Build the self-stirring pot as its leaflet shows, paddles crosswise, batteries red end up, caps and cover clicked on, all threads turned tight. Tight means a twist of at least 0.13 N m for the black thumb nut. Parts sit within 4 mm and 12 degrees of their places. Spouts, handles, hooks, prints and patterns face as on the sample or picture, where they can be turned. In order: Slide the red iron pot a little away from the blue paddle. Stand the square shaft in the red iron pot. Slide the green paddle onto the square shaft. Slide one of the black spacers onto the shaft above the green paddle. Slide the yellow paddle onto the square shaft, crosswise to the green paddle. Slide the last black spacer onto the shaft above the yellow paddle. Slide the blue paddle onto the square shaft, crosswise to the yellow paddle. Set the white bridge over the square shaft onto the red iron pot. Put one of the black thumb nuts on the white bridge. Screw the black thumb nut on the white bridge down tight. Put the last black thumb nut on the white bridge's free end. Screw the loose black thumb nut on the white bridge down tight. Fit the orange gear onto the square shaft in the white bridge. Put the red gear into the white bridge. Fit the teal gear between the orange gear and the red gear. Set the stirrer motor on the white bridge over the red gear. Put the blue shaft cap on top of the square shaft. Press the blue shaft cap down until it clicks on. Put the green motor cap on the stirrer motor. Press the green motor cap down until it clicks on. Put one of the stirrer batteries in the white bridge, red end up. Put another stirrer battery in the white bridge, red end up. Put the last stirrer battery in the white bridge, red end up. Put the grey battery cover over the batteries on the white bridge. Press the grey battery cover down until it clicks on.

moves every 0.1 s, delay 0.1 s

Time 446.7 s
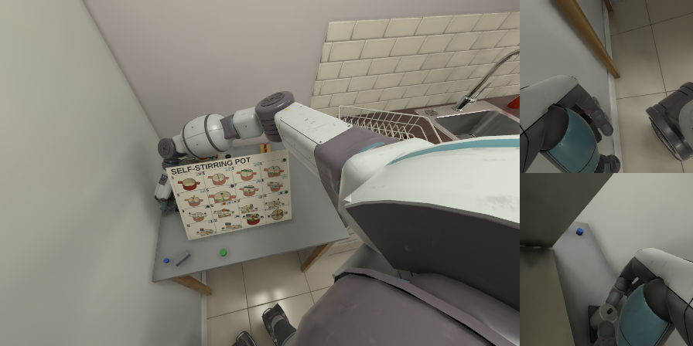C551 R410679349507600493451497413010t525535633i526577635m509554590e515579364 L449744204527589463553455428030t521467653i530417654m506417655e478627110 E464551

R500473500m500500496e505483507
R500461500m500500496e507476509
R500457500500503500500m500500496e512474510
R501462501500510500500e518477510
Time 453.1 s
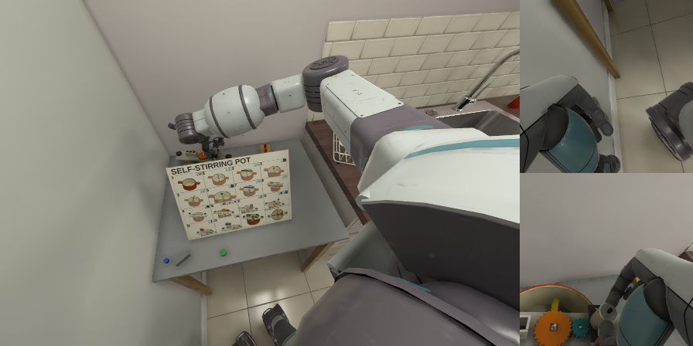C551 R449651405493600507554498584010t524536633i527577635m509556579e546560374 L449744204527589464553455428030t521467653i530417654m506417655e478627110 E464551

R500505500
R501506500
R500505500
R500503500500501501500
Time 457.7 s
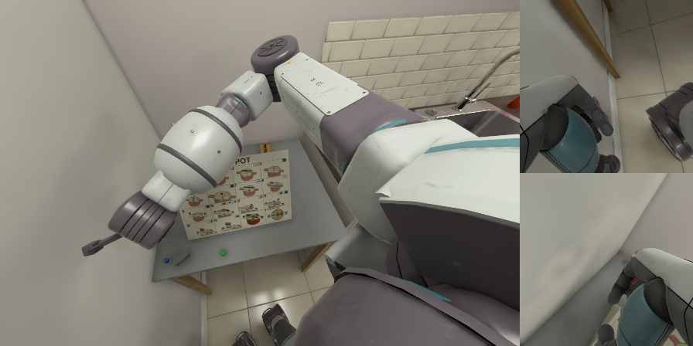C551 R424635307488599498455497589019t524531633i525586636m509554592e512551369 L449744204527589463553455428030t521467653i530417654m506417655e478627110 E464551

R490553484500491501500e488533491
R490553483500494501500e486534488
R491549484500497501500e486533487
R492544486e487531487
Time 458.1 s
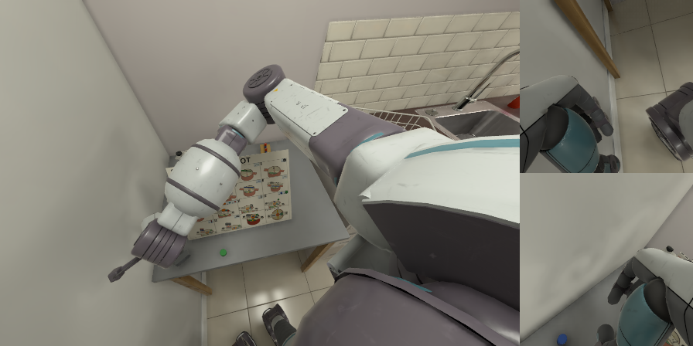C551 R420657300488599496444497583019t524531633i525586636m509554592e507565365 L449744204527589463553455428030t521467653i530417654m506417655e478627110 E464551

R494534489e490525490
R496522493e494517493
R498510497e498508497
R500504499
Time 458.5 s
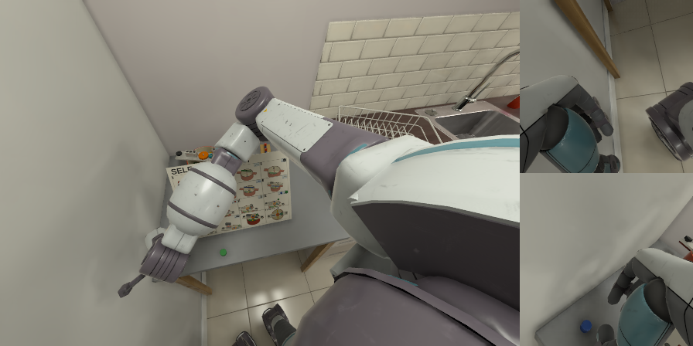C551 R417671295488599496443496582019t524531633i525586636m509554592e502575361 L449744204527589464553455428030t521467653i530417654m506417655e478627110 E464551

hold
hold
R497509499t500501500i500498500
R495519497t500502500i500499500
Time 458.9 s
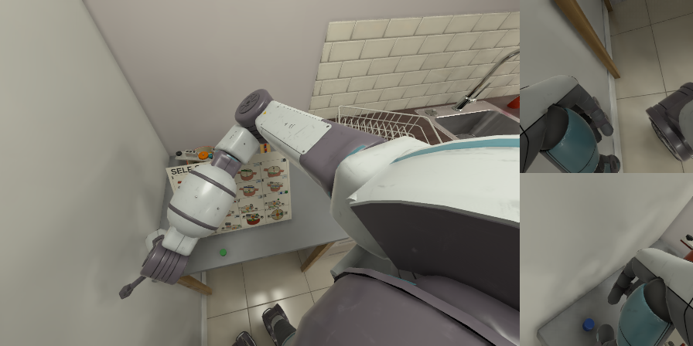C551 R417672295488599496443496582019t524531633i525586636m509554592e502576361 L449744205527589464553455428030t521467653i530417654m506417655e478627110 E464551

R494526496t500503499i500497499e493515492
R494525497500499500500t500501500i500498500e493513492
R495520498t500501500i500499500e496510494
R498514500t500502499i500496499m500500499e499508496
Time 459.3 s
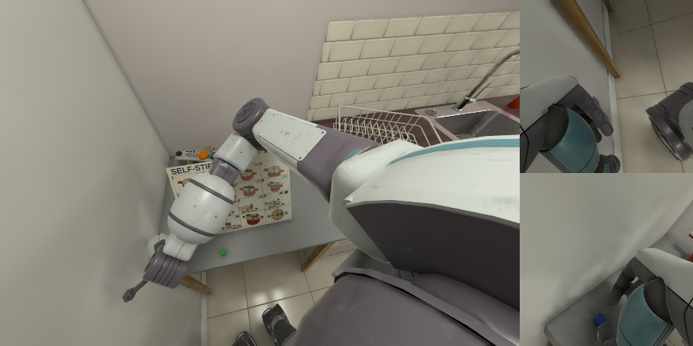C551 R415681293488599496443497582015t524533633i526583635m509554592e500582358 L449744204527589464553455428030t521467653i530417654m506417655e478627110 E464551

R499506500t500500501i500499500m500500501
Rt500501500i500499500
Ri500501500m500500501
hold
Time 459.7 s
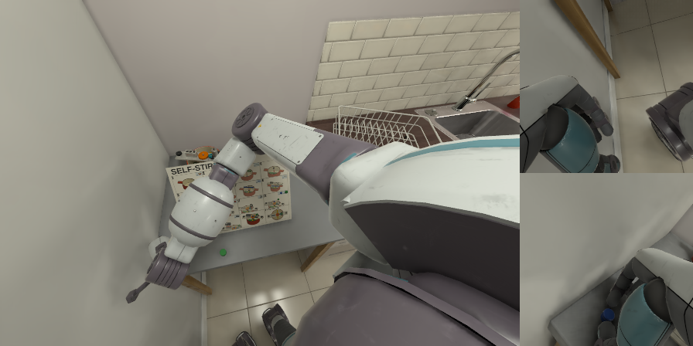C551 R414685293488599496443497582013t524535633i526582635m509554593e499584357 L449744205527589464553455428030t521467653i530417654m506417655e478627110 E464551

Ri500498500
Rt500504500i500496500
Ri500495500
Ri501495500
Rt500502500i501495500
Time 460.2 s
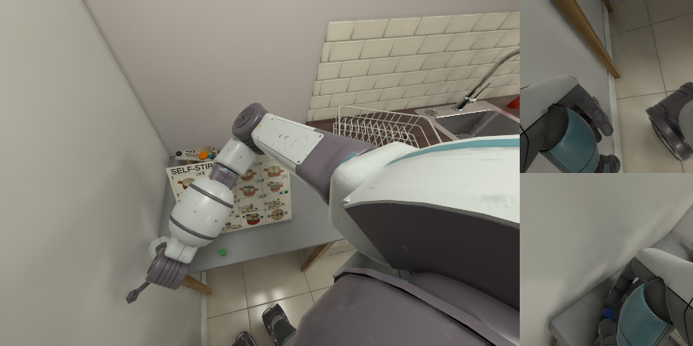C551 R414685293488599496443497582007t524538633i526577635m509554593e499584357 L449744204527589464553455428030t521467653i530417654m506417655e478627110 E464551

Ri501495500
Rt500502500i500495500
Rt500500499i500499499m500500499
Rt500503499i500497498m500500496
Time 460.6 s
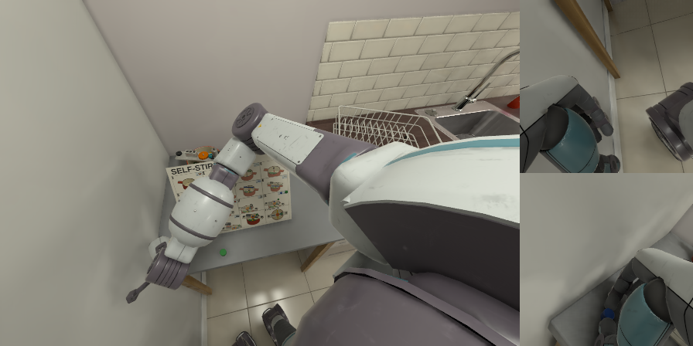C551 R414685293488599496443497582004t524539633i527573636m509554593e499584357 L449744205527589464553455428030t521467653i530417654m506417655e478627110 E464551

Rt501505498i501495497
R500499500m500500496
R501492502t501507498i501494498m500500496
R502482504m500500496
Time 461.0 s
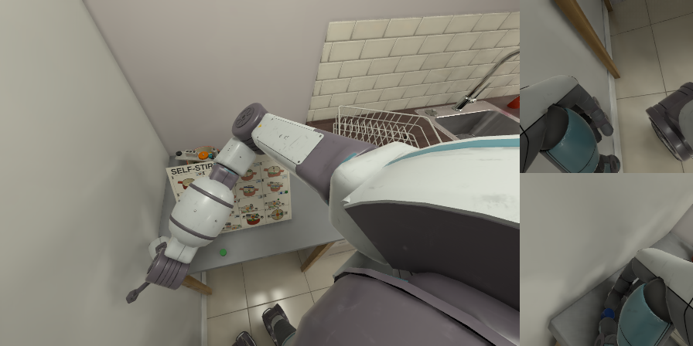C551 R414685293488599496443497582003t524540632i527572635m509555588e499584357 L449744204527589464553455428030t521467653i530417654m506417655e478627110 E464551

R505469509m500500496e507478512
R508460513i501493497m500500496e511470516
R509453516e515464518
R510450517m500500496e519463517
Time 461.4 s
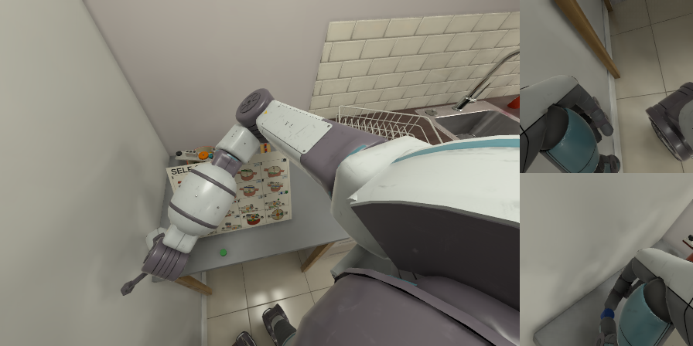C551 R417671297488599496443496582003t524540633i527572635m509555583e502576361 L449744204527589464553455428030t521467653i530417654m506417655e478627110 E464551

R510448518e520461516
R511448518e522461515
R511448517m500501498e523461514
R510448518e524460512
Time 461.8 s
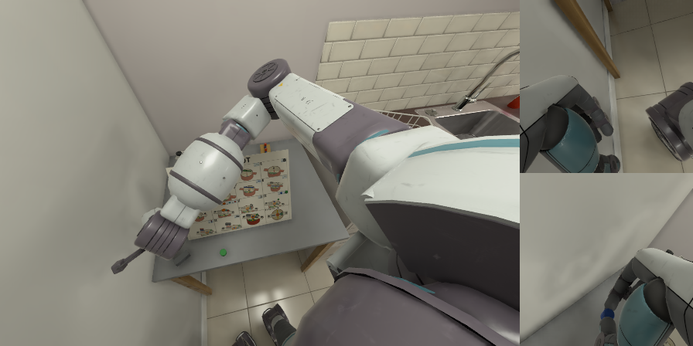C551 R421650305488599496443496582003t524540633i527572635m509555580e511561368 L449744204527589464553455428030t521467653i530417654m506417655e478627110 E464551

R510448518e525460510
R510449519e528461509
R512452523e533463508
R513455528e540465506
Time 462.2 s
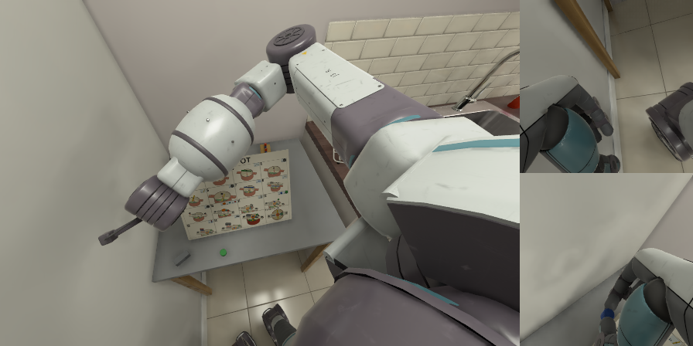C551 R425628312488599496443496582003t524540633i527572635m509556578e522544372 L449744204527589464553455428030t521467653i530417654m506417655e478627110 E464551

R514462536e547470505
R515468543e552475503
R517478547e555483502
R517481550e554487499
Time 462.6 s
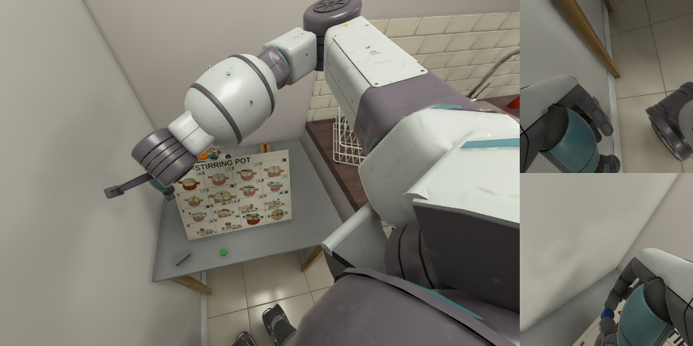C551 R432613328488599496443497582003t524540633i527572635m509556578e541532374 L449744204527589463553455428030t521467653i530417654m506417655e478627110 E464551

R516486552e552491497
R516490553e549495495
R516491553e545497494
R516491553e542498493
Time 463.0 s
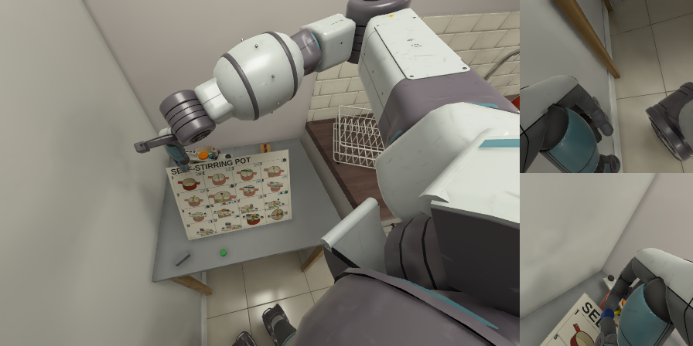C551 R438608349488599495443497582003t524540633i527572635m509556578e562528373 L449744204527589464553455428030t521467653i530417654m506417655e478627110 E464551

R517492553e537499492
R516492553e533499492
R514497553e526501493
R511505552e518505496
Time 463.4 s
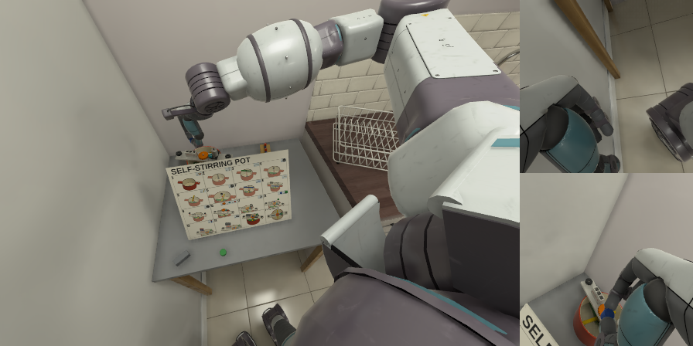C551 R445605371488599495443497582003t524540633i527572635m509556578e578527370 L449744205527589464553455428030t521467653i530417654m506417655e477627110 E464551

R504517549e506509499
R497531543e494514503
R490540536e485517506
R486547528e479520508
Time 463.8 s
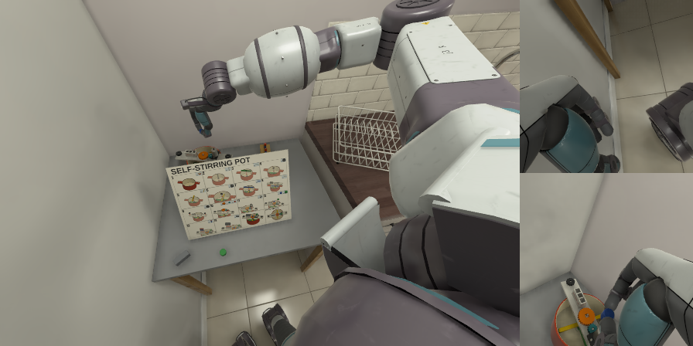C551 R446613391489599495443497582003t524540633i527572635m509556578e581530370 L449744205527589464553455428030t521467653i530417654m506417655e477627111 E464551

R483549522e475522508
R482548519e473522507
R481550518e472524506
R482552517e471527505
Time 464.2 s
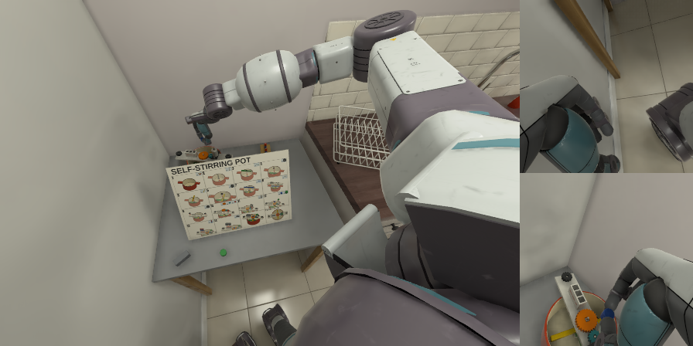C551 R440633400489599495442498582003t524540633i527572635m509556578e572538372 L449744204527589464553455428030t521467653i530417654m506417655e478627110 E464551

R483547516e473525503
R485541514e476523502
R488531509e481519501
R491522505e487514500
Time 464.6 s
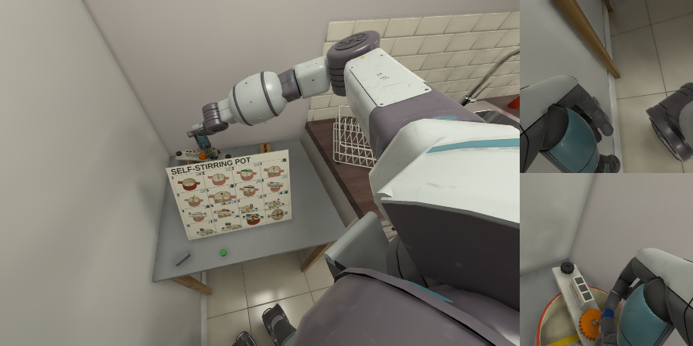C551 R434651407489599495442498582003t524540633i527572635m509556578e561548374 L449744204527589463553455428030t521467653i530417654m506417655e478627110 E464551

R495509503e494507500
R498504500e498503500
hold
hold
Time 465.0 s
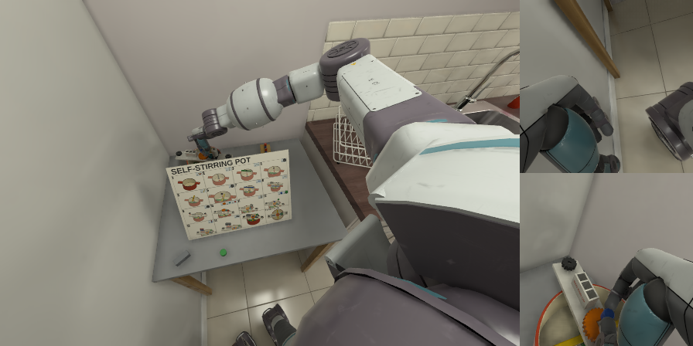C551 R433655408489599495443497582003t524540633i527572635m509556578e557551374 L449744204527589463553455428030t521467653i530417654m506417655e478627110 E464551

hold
hold
R500501500
R500503500
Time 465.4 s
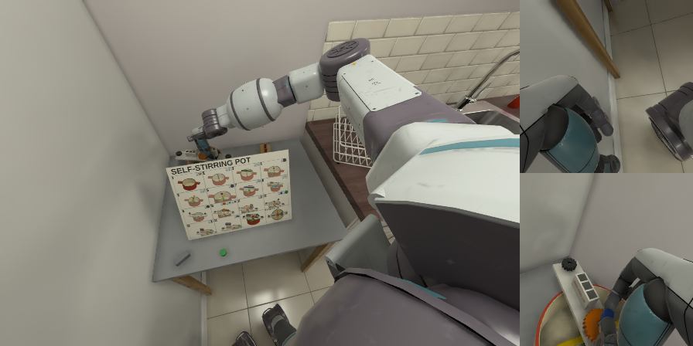C551 R432655408488599496443497582003t524540633i527572635m509556578e557551374 L449744204527589464553455428030t521467653i530417654m506417655e478627110 E464551

R500505500501500501500
R500506500
R501506499
R500506500
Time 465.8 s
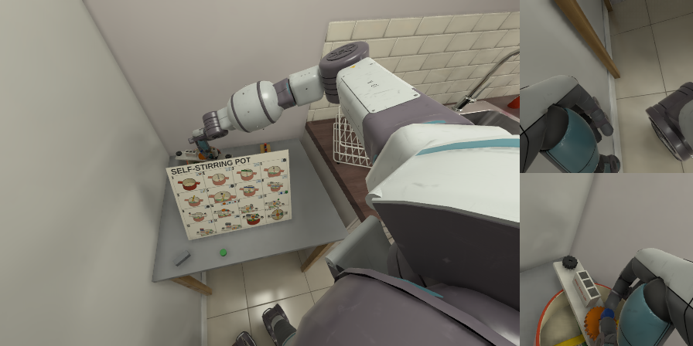C551 R432657408488599496443496582003t524540633i527572635m509556578e557553374 L449744204527589463553455428030t521467653i530417654m506417655e478627110 E464551

R500506500
R500506500
R500505500
hold
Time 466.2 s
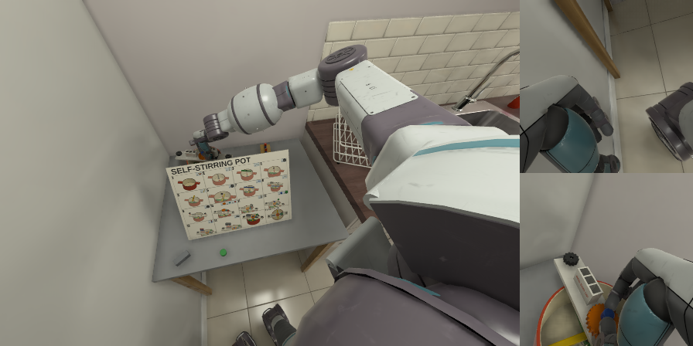C551 R432659408488599497443496582003t524540633i527572635m509556578e557554374 L449744204527589464553455428030t521467653i530417654m506417655e478627110 E464551

hold
Rt500505498i501495498
Rt500502499i500498499
Rt500499500i500501500
hold
Rt500499500i500501500
Rt500499500i500501500
Rt500497500i499503500
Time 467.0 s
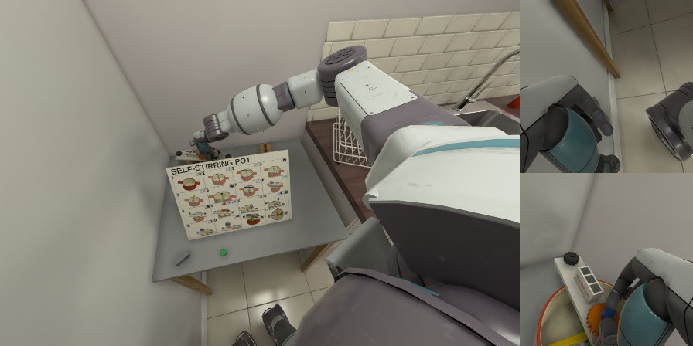C551 R432660408488599497443496582006t524538633i527574635m509556578e557555374 L449744204527589464553455428030t521467653i530417654m506417655e478627110 E464551

R500500500t500496500i499504500
Ri500503500
Rt501500500i500503500m500499505
R500499500t500502501m500499507
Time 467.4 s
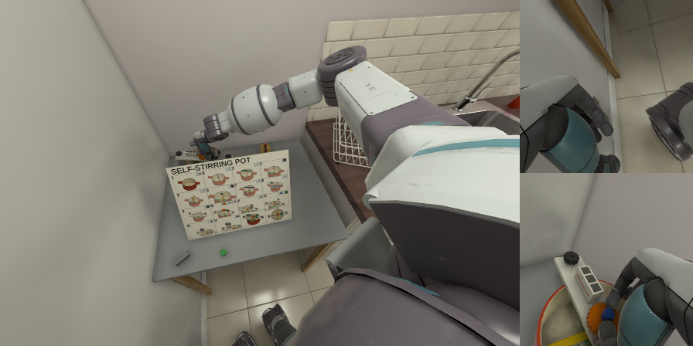C551 R432660408488599497443496582011t524535633i526578635m509556578e557555374 L449744204527589464553455428030t521467653i530417654m506417655e478627110 E464551

R500493500501500498500m500501509
R500487499503500496500m500500508
R499485498504500493500t500501500m500500506e490484502
R501489497505501492500m500499504e487484502
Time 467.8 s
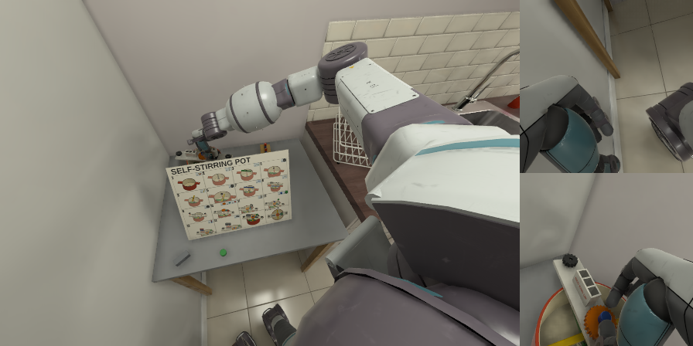C551 R433656408491600499443496582010t524537633i526579635m509555590e556553374 L449744204527589464553455428030t521467653i530417654m506417655e478627110 E464551

R500493498503501494500e490490501
hold
R501500501500500499500m500500501
hold
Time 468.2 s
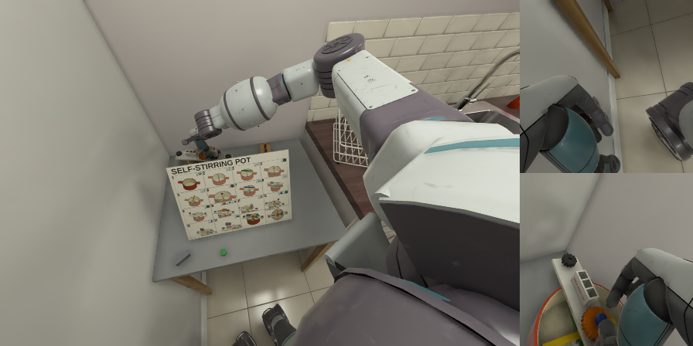C551 R433654408498600503443497582009t524537633i526579635m509554592e553549375 L449744205527589464553455428030t521467653i530417654m506417655e478627110 E464551

R500500500
hold
Rt500503500i500496500
Rt500505500i500495500
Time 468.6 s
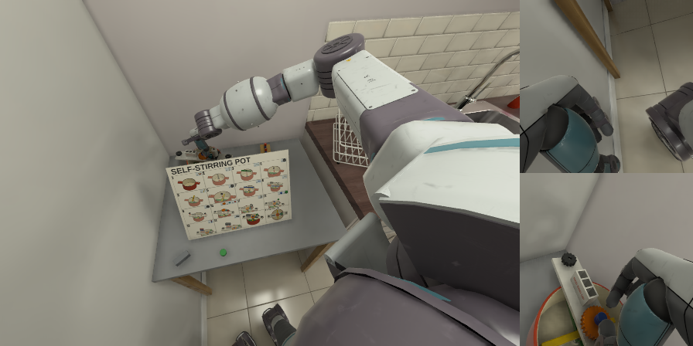C551 R433654408498600503443497582009t524537633i526579635m509554593e553549375 L449744204527589464553455428030t521467653i530417654m506417655e478627110 E464551

Ri500495500
Rt500503500i501495500
Rt500502500i501495500
Rt500503500i501495500
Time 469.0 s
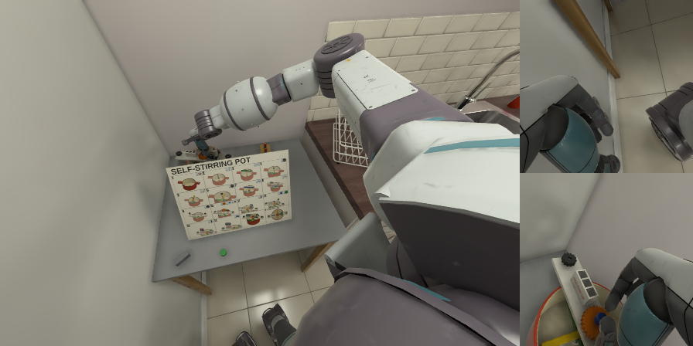C551 R433654408498600503443497582001t524542634i527572636m509554593e553549375 L449744204527589464553455428030t521467653i530417654m506417655e478627110 E464551

Rt500504500i500495500
Rt500504500i500495500
Rt500504500
Rt500504500
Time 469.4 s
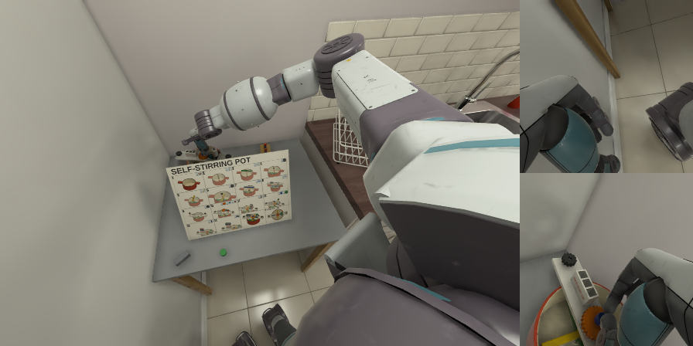C551 R433654408498600503443497582000t524546634i528566636m509554593e553549375 L449744204527589464553455428030t521467653i530417654m506417655e478627110 E464551

Rt500505500
Rt501505497i501495497m500500499
Rt500502498i500497498m500499496
hold
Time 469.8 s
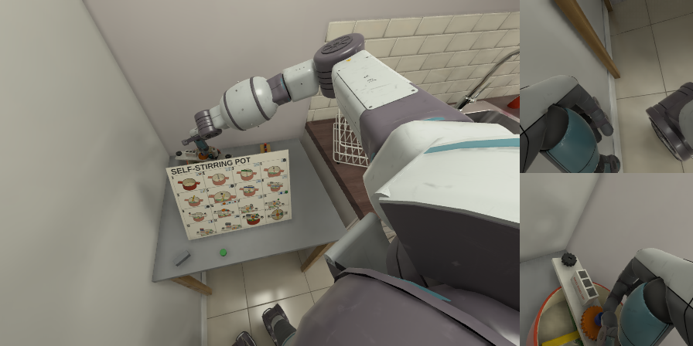C551 R433654408498600503443497582000t524549633i528565635m509554592e553549375 L449744204527589464553455428030t521467653i530417654m506417655e478627110 E464551

R500501500i500498499m500500496
R499503500m500500497
R498505501t500501499m500501497
R499506501
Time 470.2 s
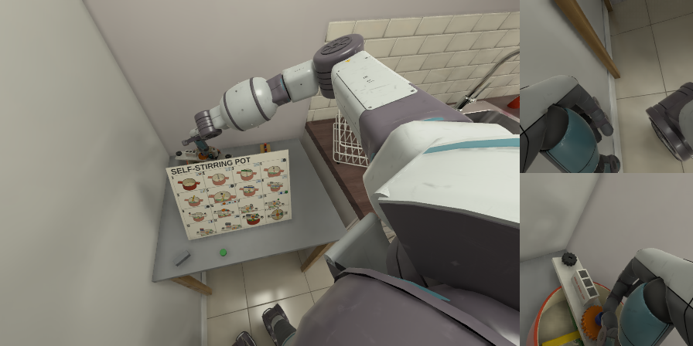C551 R433655408498600503443497582000t524549633i528565635m509554587e553549375 L449744204527589464553455428030t521467653i530417654m506417655e478627110 E464551

R500506500
R500506499
R500506499i500499500
R500508500t502509496i502492496
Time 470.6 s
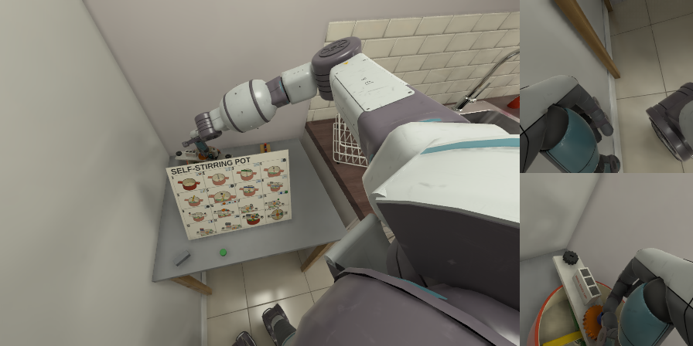C551 R432657408498600503443496582000t524548633i528565634m509555586e552551375 L449744205527589464553455428030t521467653i530417654m506417655e477627111 E464551

R501510500t503517491i503485491m500500499
R501512500t504521488i504482488m500500497
R501514500t504520489m500500496
R501516501m500500496
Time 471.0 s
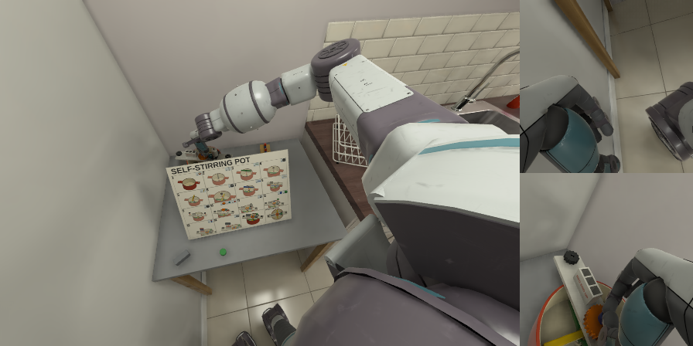C551 R432657408497600503443496582000t523550631i528563633m509555584e551552375 L449745205527589464553455428030t521467653i530417654m506417655e477627111 E464551

R501518501i504483490m500500497
R502520501m500501497
R501521501
R501523501
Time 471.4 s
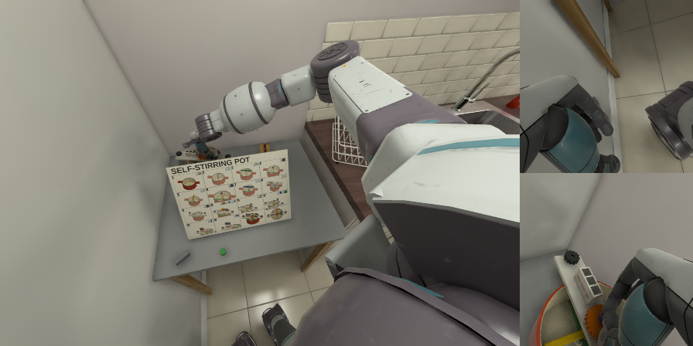C551 R431658409497600503443496582000t523549631i528563633m509555579e551553376 L449745205527589464553455428030t521467653i530417654m506417655e477627112 E464551

R498503503500500500500 L499500502
hold
R498504504500500500500
Ri504483489
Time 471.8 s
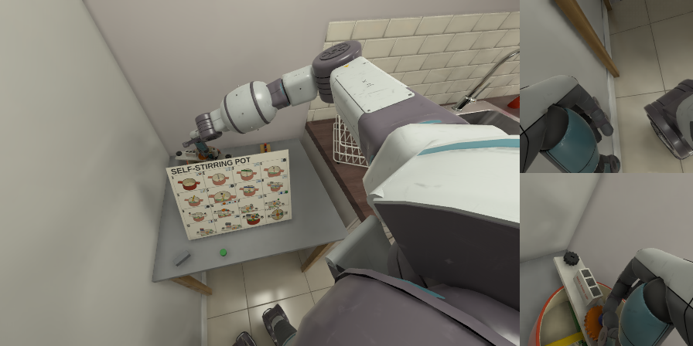C551 R432657408497600503443496582000t523549632i528563633m509556579e552553374 L450744204527589463553455428030t521467653i530417654m506417655e478627110 E464551

hold
hold
hold
R500497500t504518490i503485490
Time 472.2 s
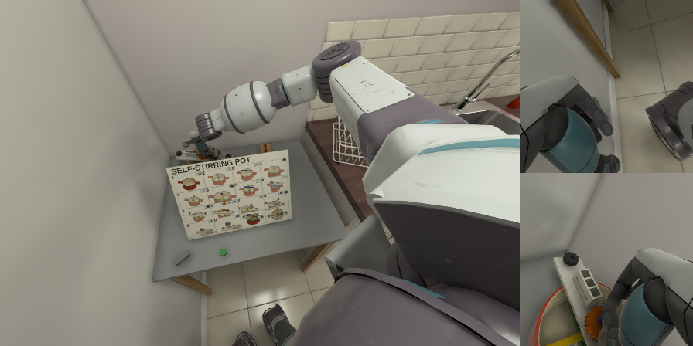C551 R432657408497600503443496582000t523549632i528563634m509556579e552553375 L449744204527589464553455428030t521467653i530417654m506417655e478627111 E464551

R502488499t502506495i501498496m500499505e503490500
R506475494t501489500i498516501m500499511e510482500
R511464488t500480503i497524502m499501510e518478499
R516458483t500480503m499501508e524477499
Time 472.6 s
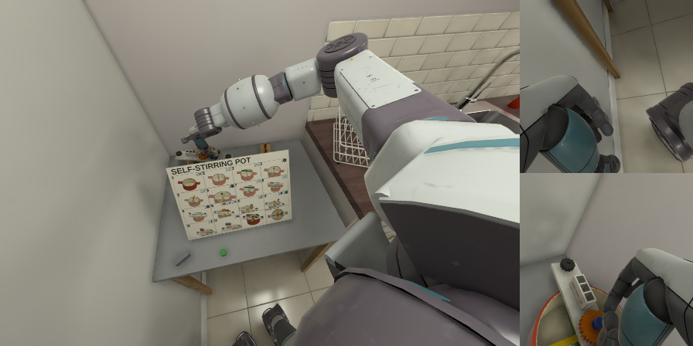C551 R433650407496600503443495582000t524545631i528572634m509554587e555549374 L449745204527589464553455428030t521467653i530417654m506417655e478627110 E464551

R518453482t500489501m500500505e527475498
R518452481499496499500e529474496
R517450481499492499500m500499501e531473494
R517450481499489499500t500501500i500499500e532473492
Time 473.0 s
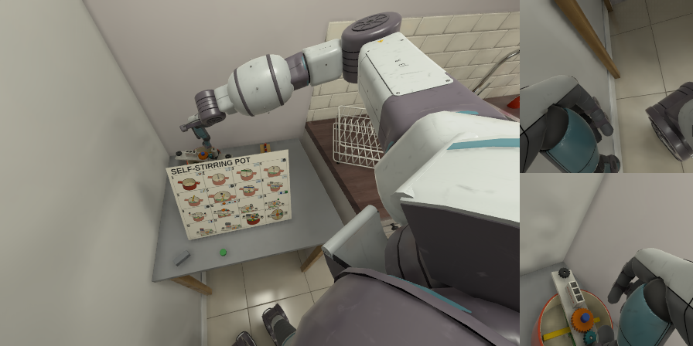C551 R440630399496600503440495580021t524529633i526587635m509555593e566539374 L449745205527589464553455428030t521467653i530417654m506417655e478627110 E464551

R518452479499488499500e533476491
R519455473500486499500e534479490
R520464465499485499500i500499500e533484489
R519477457499483499500e531490490
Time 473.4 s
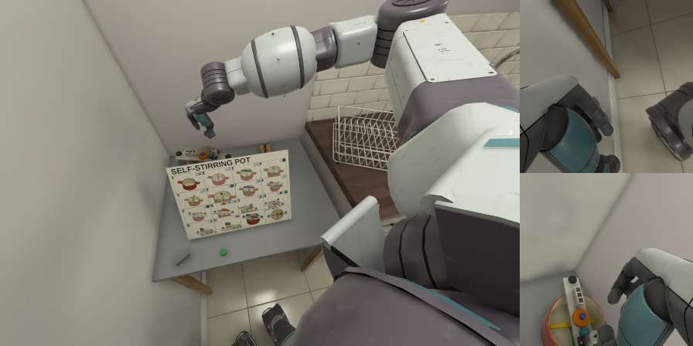C551 R448611389497600503427495568020t524530633i526586635m508554593e579529370 L449745204527589464553455428030t521467653i530417654m506417655e478627110 E464551

R517487451499482500500e527495490
R516502447499482499500e522502493
R514506447499481500500e518503493
R513514447499481499500e513505495
